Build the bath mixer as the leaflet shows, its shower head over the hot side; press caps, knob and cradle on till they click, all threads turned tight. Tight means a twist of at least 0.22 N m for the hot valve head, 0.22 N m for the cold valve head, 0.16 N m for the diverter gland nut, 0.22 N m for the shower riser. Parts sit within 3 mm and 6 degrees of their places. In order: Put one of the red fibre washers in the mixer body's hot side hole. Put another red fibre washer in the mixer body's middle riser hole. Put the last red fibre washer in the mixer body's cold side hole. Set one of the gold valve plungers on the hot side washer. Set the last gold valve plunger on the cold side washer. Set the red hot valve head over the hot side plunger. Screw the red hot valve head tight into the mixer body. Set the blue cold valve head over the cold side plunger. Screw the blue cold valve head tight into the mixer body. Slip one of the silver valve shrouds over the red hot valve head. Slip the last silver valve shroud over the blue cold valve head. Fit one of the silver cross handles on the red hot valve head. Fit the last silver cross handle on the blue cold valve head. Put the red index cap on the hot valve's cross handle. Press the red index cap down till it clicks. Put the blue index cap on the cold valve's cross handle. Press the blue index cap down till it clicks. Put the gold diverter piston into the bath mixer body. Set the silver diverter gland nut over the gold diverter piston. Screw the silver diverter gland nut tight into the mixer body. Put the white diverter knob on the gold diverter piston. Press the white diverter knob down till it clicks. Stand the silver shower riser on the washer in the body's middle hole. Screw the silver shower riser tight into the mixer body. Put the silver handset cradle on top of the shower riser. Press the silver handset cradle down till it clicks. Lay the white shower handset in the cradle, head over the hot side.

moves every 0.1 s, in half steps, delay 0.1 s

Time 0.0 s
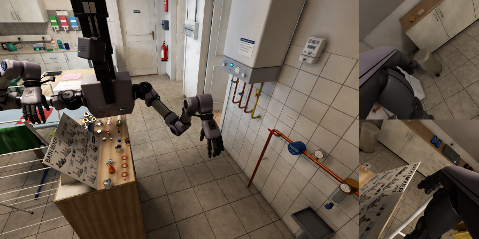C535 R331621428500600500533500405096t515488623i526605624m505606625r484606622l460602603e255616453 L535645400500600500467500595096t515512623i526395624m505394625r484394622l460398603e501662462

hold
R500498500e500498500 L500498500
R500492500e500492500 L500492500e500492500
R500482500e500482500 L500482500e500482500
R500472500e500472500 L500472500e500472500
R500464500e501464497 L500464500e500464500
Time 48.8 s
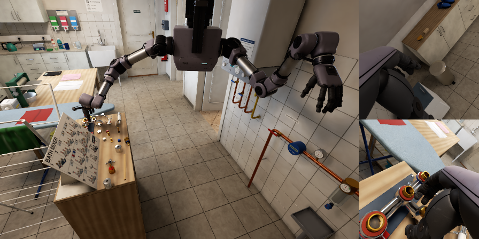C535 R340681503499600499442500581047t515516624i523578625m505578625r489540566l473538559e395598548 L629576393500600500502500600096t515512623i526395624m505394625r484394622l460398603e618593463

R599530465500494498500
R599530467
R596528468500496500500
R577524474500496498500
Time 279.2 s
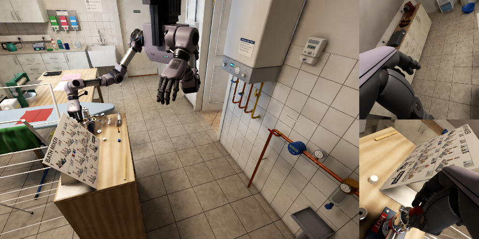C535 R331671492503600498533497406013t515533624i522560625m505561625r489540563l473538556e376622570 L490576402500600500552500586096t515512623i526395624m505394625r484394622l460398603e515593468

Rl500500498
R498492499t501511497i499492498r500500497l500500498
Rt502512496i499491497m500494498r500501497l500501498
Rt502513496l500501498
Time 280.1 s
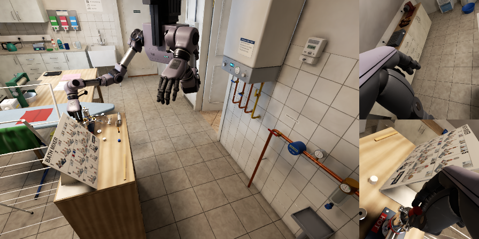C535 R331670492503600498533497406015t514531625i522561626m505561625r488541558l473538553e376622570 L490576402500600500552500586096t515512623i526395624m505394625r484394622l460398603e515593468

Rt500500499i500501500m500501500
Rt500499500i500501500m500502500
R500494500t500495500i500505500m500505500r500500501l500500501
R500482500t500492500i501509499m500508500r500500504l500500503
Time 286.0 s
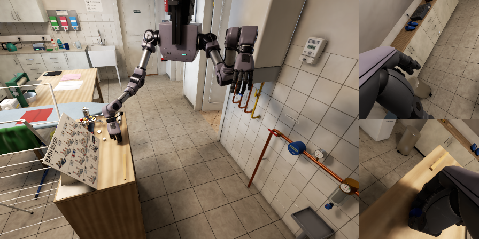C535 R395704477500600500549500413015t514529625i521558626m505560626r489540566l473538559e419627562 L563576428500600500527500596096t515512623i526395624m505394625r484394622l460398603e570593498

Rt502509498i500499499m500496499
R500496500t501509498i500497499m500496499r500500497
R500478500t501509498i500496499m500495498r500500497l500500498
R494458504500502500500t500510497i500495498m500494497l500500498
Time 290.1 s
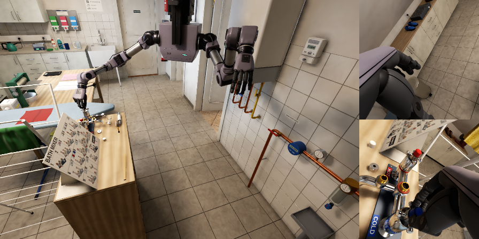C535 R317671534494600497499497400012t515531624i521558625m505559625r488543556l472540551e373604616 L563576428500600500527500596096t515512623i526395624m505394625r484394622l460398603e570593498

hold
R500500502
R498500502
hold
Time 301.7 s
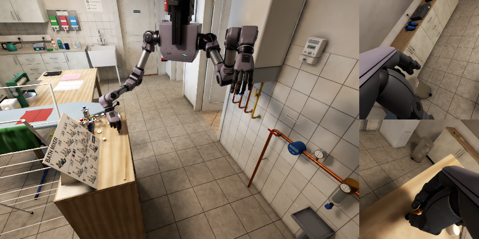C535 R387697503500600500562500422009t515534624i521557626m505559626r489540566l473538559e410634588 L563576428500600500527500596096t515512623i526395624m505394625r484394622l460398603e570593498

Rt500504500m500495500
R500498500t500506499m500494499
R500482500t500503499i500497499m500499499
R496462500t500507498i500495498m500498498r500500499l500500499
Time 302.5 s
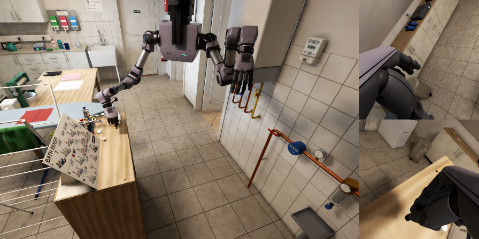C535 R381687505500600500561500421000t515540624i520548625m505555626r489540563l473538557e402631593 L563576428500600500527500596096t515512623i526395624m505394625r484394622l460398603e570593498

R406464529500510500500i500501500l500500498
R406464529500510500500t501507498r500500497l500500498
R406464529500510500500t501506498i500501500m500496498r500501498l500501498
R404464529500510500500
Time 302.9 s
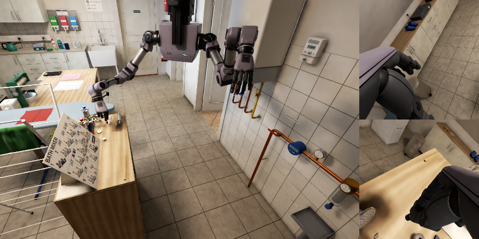C535 R364680510500600500556500417000t515538624i520546624m505554625r489540561l473538555e392624596 L563576428500600500527500596096t515512623i526395624m505394625r484394622l460398603e570593498

R408464529500508500500
R412466527500508500500t502507498i500501500r500501499l500501499
R430474521500508500500t501508497
R452482515r500501499
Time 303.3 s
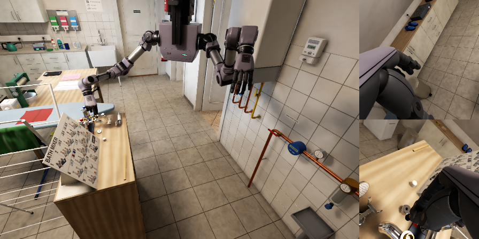C535 R345672516500600499551500414000t515538624i520545624m505554625r488541559l473539553e381615597 L563576428500600500527500596096t515512623i526395624m505394625r484394622l460398603e570593498

R476492508r500500499
R492496502r500500499l500500499
Rt502509498i500501500
R500500500
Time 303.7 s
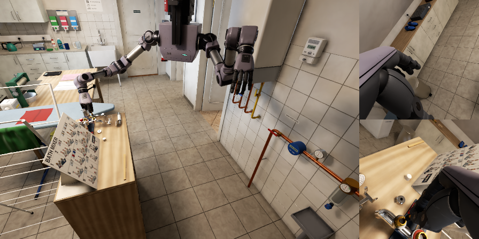C535 R338670518500600500549500413000t514538624i520545623m505554625r488542558l472539553e379612596 L563576428500600500527500596096t515512623i526395624m505394625r484394622l460398603e570593498

R500504500r500501499l500501499
R502516502498502502500t502510497i500500501m500495498
R502526502498502504500
R502530502498500504500t502510497i500499500m500494498
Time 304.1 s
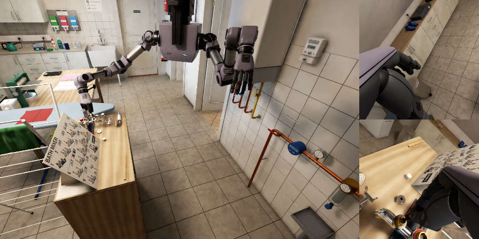C535 R338671518499600499548499413000t514538624i520545624m505555625r488543557l472540551e379612596 L563576428500600500527500596096t515512623i526395624m505394625r484394622l460398603e570593498

R500526500r500500499
R500524500t501506498i500499500m500495498
R500520500t500504499i500499500m500496498r500499501l500499501
R502516502t501505499r500499503l500499502
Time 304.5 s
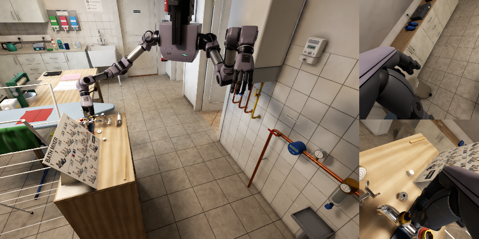C535 R338677518498600498548499413000t514539624i520547625m505555626r488543556l472540551e381614594 L563576428500600500527500596096t515512623i526395624m505394625r484394622l460398603e570593498

Rt501506499m500495498
Rt501508498
Ri500498499
Rt502510497i500497499m500494497r500500499l500500499
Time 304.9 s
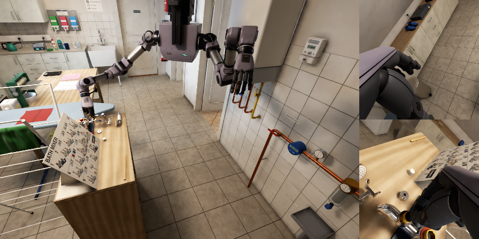C535 R338678518497600498548499413000t514539625i520547625m505555626r488542559l472539553e381614594 L563576428500600500527500596096t515512623i526395624m505394625r484394622l460398603e570593498

Rr500501498l500501498
R500500502
R502500500r500501498
R502500498
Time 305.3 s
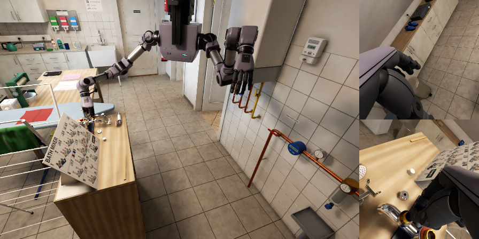C535 R338678518497600498548500413000t514539625i520546624m505555626r488543557l472540551e381614594 L563576428500600500527500596096t515512623i526395624m505394625r484394622l460398603e570593498

R504502500
hold
R500500504
R496500504
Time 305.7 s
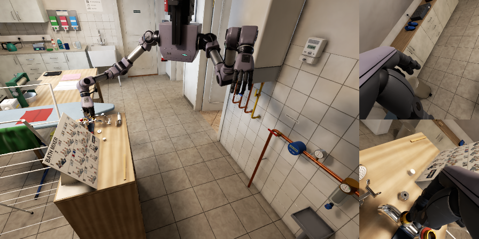C535 R338678518497600498548500413000t514539625i520546624m505555626r488543556l472540551e381614595 L563576428500600500527500596096t515512623i526395624m505394625r484394622l460398603e570593498

R496502502
R498502496
R502502494
R506502496
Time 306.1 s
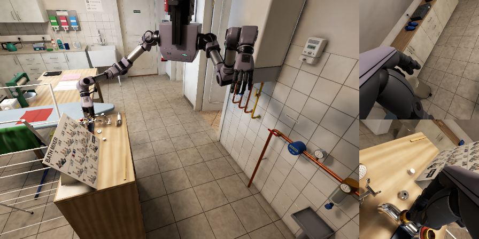C535 R338678518498600498548499413000t514539625i520546624m505555626r488543556l472540551e381614594 L563576428500600500527500596096t515512623i526395624m505394625r484394622l460398603e570593498

R506502502
R504502506
R498500508
R494500506
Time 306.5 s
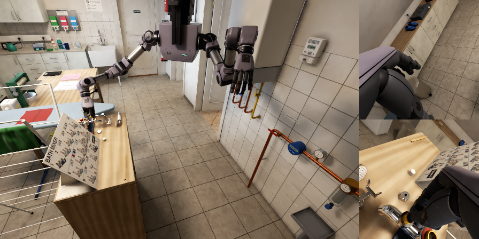C535 R339679518497600498548500413000t514539625i520546624m505555625r488543556l472540551e381614595 L563576428500600500527500596096t515512623i526395624m505394625r484394622l460398603e570593498

R494500500
R496500494
R500500494t501506498i500499500m500496499
R504500500r500499501l500500501
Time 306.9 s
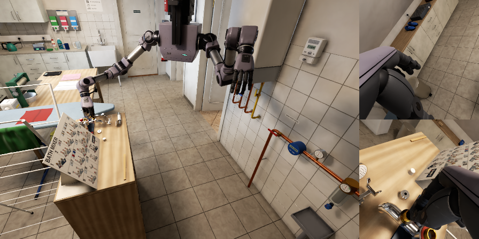C535 R338679518498600498548499413000t514539625i520546624m505555625r488543556l472540551e381614593 L563576428500600500527500596096t515512623i526395624m505394625r484394622l460398603e570593498

Rr500499502l500499501
Ri500499500m500495498
R500500498l500499501
hold
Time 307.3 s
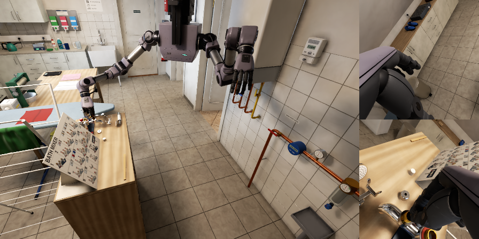C535 R338679518498600498548500413000t513538625i520547624m505555626r488542558l472539552e381614594 L563576428500600500527500596096t515512623i526395624m505394625r484394622l460398603e570593498

hold
hold
Rt501504499i500499500m500498499
R500498500t500499500i500499500m500499500
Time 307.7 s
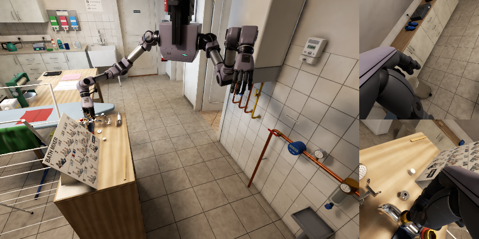C535 R338679518498600498548500413000t513538625i520547624m505555626r488542558l473539553e381614594 L563576428500600500527500596096t515512623i526395624m505394625r484394622l460398603e570593498

Ri500501500m500501500
hold
Rt501500500i500503501m500501500
R500496500t501499500m500501500
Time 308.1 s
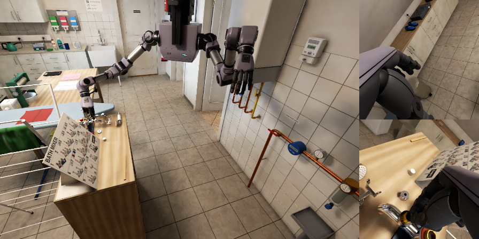C535 R338678518498600498548500413001t513537625i520548624m505557627r488542558l473539553e381614594 L563576428500600500527500596096t515512623i526395624m505394625r484394622l460398603e570593498

R502476500500506500500t501496500i501506500m500504499
R506458498500516500500t501493500i501516502m500507499r500499504l500499503
R514470496500536498500t501491500i502517501m500509499r500499505l500499505
R524492492500556498500t501490499i501515500m500510499r500498506
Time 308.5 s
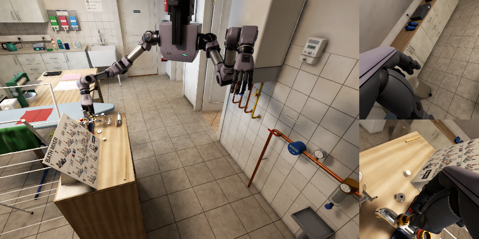C535 R339672518498600499537500407017t514530625i522561626m505563626r488541561l473538555e380614602 L563576428500600500527500596096t515512623i526395624m505394625r484394622l460398603e570593498

R530504492500566498500t501489499i501511499m500510500r500499504l500499504
R530506490498566500500t501490499i501510499m500509500r500499503
R528506490498566500500t500494500
R530508490498568500500
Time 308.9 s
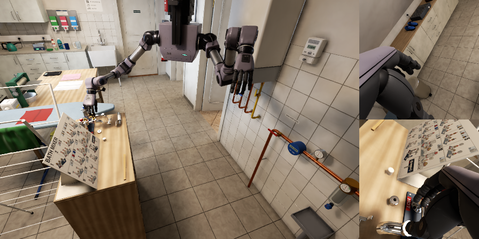C535 R345673516498600499496499400038t515520624i523573625m505574625r489540565l473537559e384618610 L563576428500600500527500596096t515512623i526395624m505394625r484394622l460398603e570593498

R528510490498566500500
R528516490500568498500
R528518490500566498500
R528520488500568500500
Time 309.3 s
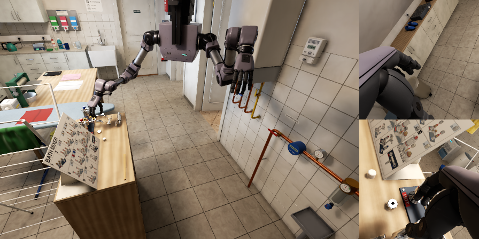C535 R351675514499600499450499414042t515518624i523575625m505575625r489540566l473537559e396628610 L563576428500600500527500596096t515512623i526395624m505394625r484394622l460398603e570593498

R528524490500568500500
R530528490502568500500
R530532490502568500500
R528534488502568500500
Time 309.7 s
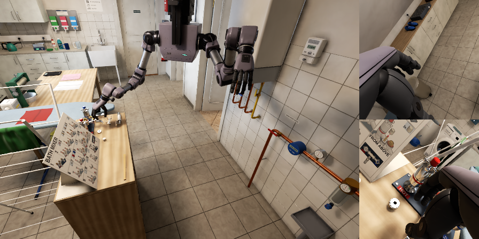C535 R357681511499600499412499452042t515518624i523575625m505575625r489540566l473537559e416638597 L563576428500600500527500596096t515512623i526395624m505394625r484394622l460398603e570593498

R528536490502568500500
R528536490500566500500
R528536490500564498500
R528536490502564498500
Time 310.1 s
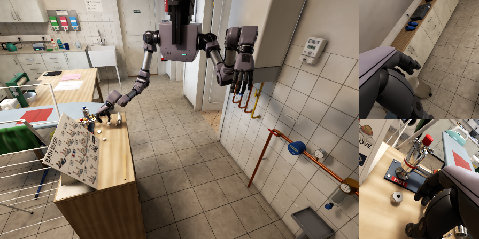C535 R363689509500600499400500499042t515518624i523575625m505575625r489540566l473537559e426638583 L563576428500600500527500596096t515512623i526395624m505394625r484394622l460398603e570593498

R522528490502552500500
R516520494500538500500
R508510500500520500500
hold
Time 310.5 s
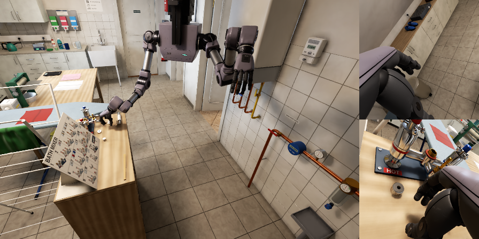C535 R366693508500600500404500527042t515518624i523575625m505575625r489540566l473537559e429636575 L563576428500600500527500596096t515512623i526395624m505394625r484394622l460398603e570593498

R500500500
R498500500500500500500
hold
R500500500 B501500499
B507503493
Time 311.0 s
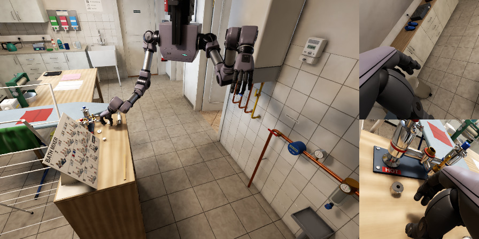C535 R366693508500600500404500528042t515518624i523575625m505575625r489540566l473537559e429636574 L563576428500600500527500596096t515512623i526395624m505394625r484394622l460398603e570593498

B519509483
B533515471
B545520461
B553524454
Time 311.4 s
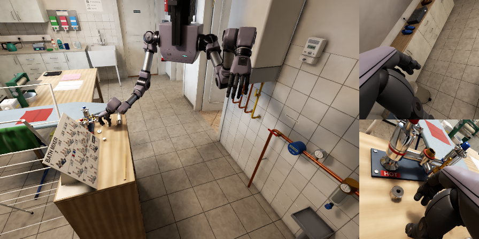C535 R362693506500600500406500535042t515518624i523575625m505575625r489540566l473537559e429636566 L551577411500600500535500594096t515512623i526395624m505394625r484394622l460398603e564593480

B555525451
B553524452
B549521456
B540518464
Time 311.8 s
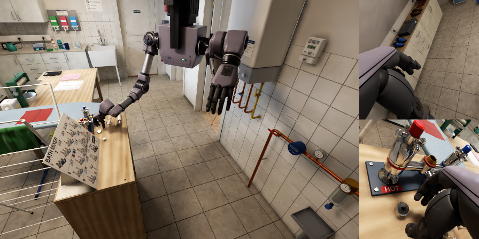C535 R353693501500600500412500548042t515518624i523575625m505575625r489540566l473537559e428636552 L528576381500600500547500588096t515512623i526395624m505394625r484394622l460398603e550593448

B527512475
B513506488
hold
hold
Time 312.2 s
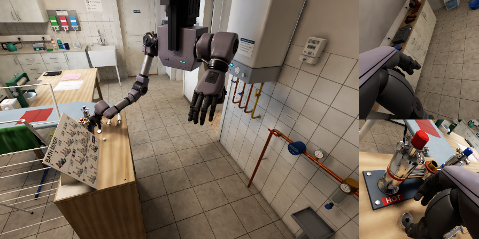C535 R349693500500600500414500552042t515518624i523575625m505575625r489540566l473537559e427636547 L518576372500600500552500586096t515512623i526395624m505394625r484394622l460398603e544593437

hold
hold
hold
R502518499
R504534499
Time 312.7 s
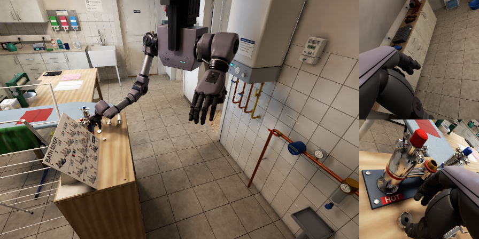C535 R350693500500600500414500552042t515518624i523575625m505575625r489540566l473537559e427636547 L519576372500600500551500586096t515512623i526395624m505394625r484394622l460398603e544593438

R506542498
R502538499
R502532499
R502526499
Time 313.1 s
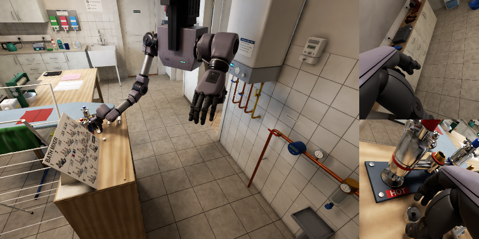C535 R350701500500600500414500552042t515518624i523575625m505575625r489540566l473537559e427635545 L519576372500600500551500586096t515512623i526395624m505394625r484394622l460398603e544593438

R502516499
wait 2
Rt500503500m500498500
Rt500506500i500496500m500495500
Rm500495500
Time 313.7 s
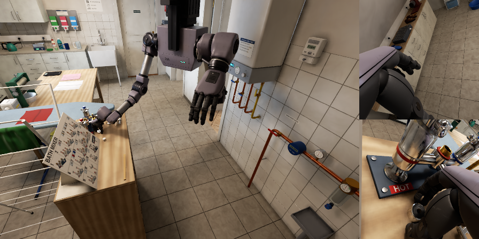C535 R351704500500600500414500552041t515519624i523575625m505575625r489540566l473537559e427635545 L519576372500600500551500586096t515512623i526395624m505394625r484394622l460398603e544593438

Rt500505500m500495500
Rt500504500i500496500m500495500
Rt500504500m500495500
Rt500504500i500497500m500495500
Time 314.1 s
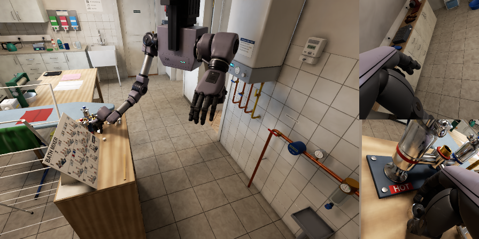C535 R351704500500600500414500552029t515525624i523571625m505569625r489540566l473537559e427635545 L519576372500600500551500586096t515512623i526395624m505394625r484394622l460398603e544593438

Rt500504500i500496500m500495500
Rt500499500m500500499
Ri500496501
Ri500496500m500501499
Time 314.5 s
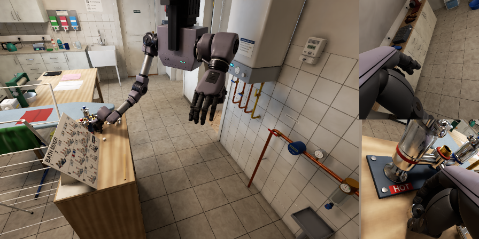C535 R351704500500600500414500552025t515526625i522566625m505566625r489540566l473537559e427635545 L519576372500600500551500586096t515512623i526395624m505394625r484394622l460398603e544593438

Rt500503500i500501500m500499500
Rt501508499i500499499m500497500r500500499l500500499
Rt501510498i500499499m500496499r500500497l500500498
R500496500t501507498i500497499l500500497
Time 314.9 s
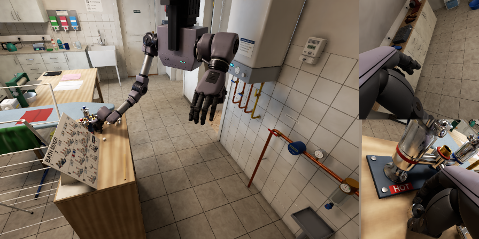C535 R351704500500600500414500552023t515528625i522566625m505566625r489540565l473537558e427635545 L519576372500600500551500586096t515512623i526395624m505394625r484394622l460398603e544593438

R500478500t500507498i500496499r500500497
R498456501t500508498i500495499m500495498r500500497l500500498
R496430501l500500498
R495412504500502500500t501509498m500495498r500500497l500500498
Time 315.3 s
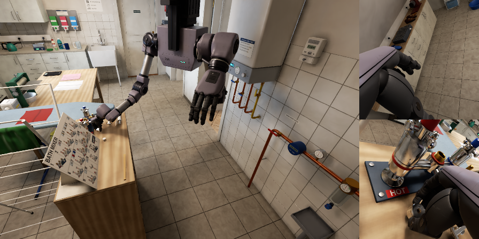C535 R351698500500600500414500552022t515528624i522565625m505565625r489540561l473537556e427636546 L519576372500600500551500586096t515512623i526395624m505394625r484394622l460398603e544593438

R485400519500506500500t501511497i500495498m500494498r500501497l500500498
R471400537502510499500t501512497i500494499l500501498
R458410556502516499500r500501498l500501498
R450420564500520500500m500494498r500501498
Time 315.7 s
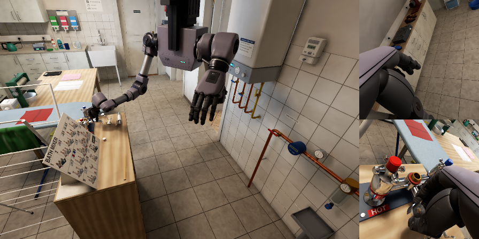C535 R345675507499600500418500558022t515528624i522565625m505565625r488541558l473538553e422636552 L519576372500600500551500586096t515512623i526395624m505394625r484394622l460398603e544593438

R454446559500516500500l500501499
R463470546500512500500
R478488527502508499500t502512497r500501499l500501499
hold
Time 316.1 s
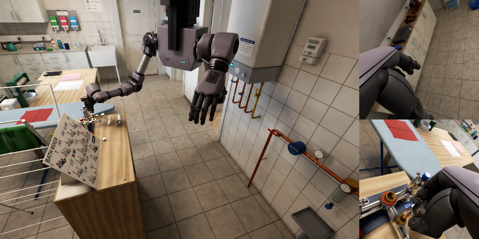C535 R338668516499600500424500565022t515528624i522565625m505565625r488542556l473539552e415634558 L519576372500600500551500586096t515512623i526395624m505394625r484394622l460398603e544593438

hold
hold
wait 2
R501504502499500502500
R502510501498500507500
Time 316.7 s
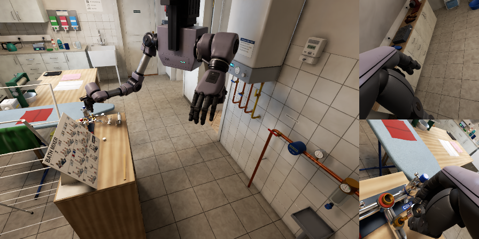C535 R337667517500600500424500565022t515528624i522565625m505565625r488543556l472539551e414634558 L519576372500600500551500586096t515512623i526395624m505394625r484394622l460398603e544593438

R502520501
R502528499
R498528501
R501526502
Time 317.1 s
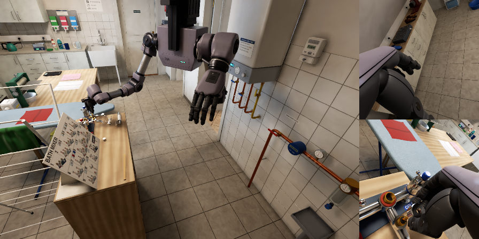C535 R338672517497600499424498565022t515528624i522565625m505565625r488543556l472539551e416635559 L519576372500600500551500586096t515512623i526395624m505394625r484394622l460398603e544593438

R500524500
R500524500
R500522500
R500522500
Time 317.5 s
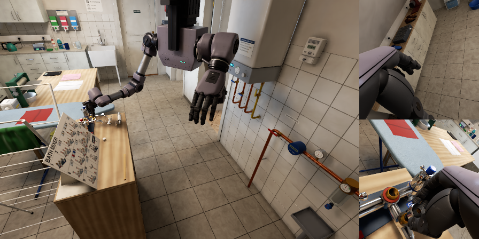C535 R338677517497600499424498565022t515528624i522565625m505565625r488543556l472539551e416635559 L519576372500600500551500586096t515512623i526395624m505394625r484394622l460398603e544593438

R500524500
R500524500
R500522500
R500520500
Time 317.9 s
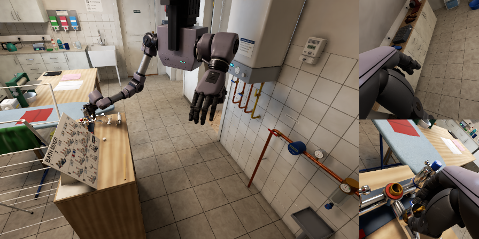C535 R338682517497600499424498565022t515528624i522565625m505565625r488543556l472539551e417635558 L519576372500600500551500586096t515512623i526395624m505394625r484394622l460398603e544593438

R500512500
hold
hold
Rt500506499i500497499m500496499
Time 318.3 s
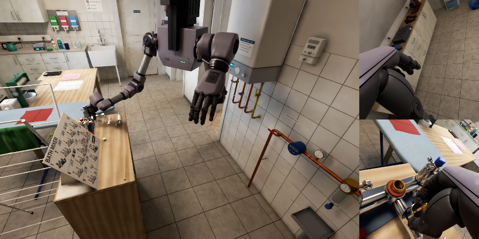C535 R337684517497600499424498565025t515527624i522567626m505567625r488543556l472539551e418635558 L519576372500600500551500586096t515512623i526395624m505394625r484394622l460398603e544593438

Rt500499500i500499500m500499500
Ri500501500m500501500
Rt500499500
Ri500501500m500501500
Rt500499500i500501500m500501500
Rt500495500i501505500m500505500r500500501
Rt500494500i501508500m500508500r500498505l500499504
Ri501505500m500505500r500499505l500498505
Rr500499505l500499506
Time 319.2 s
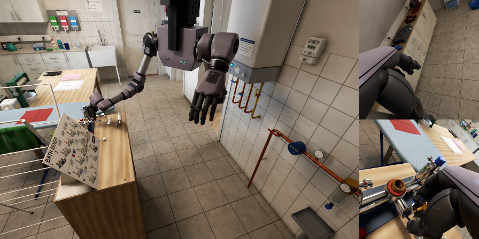C535 R338685517497600499424498565035t515522624i523573626m505573625r488541558l473539553e418635558 L519576372500600500551500586096t515512623i526395624m505394625r484394622l460398603e544593438

Rm500499500r500499506l500499504
Rl500500503
R500500500500514500500r500499504
R498500501500536500500
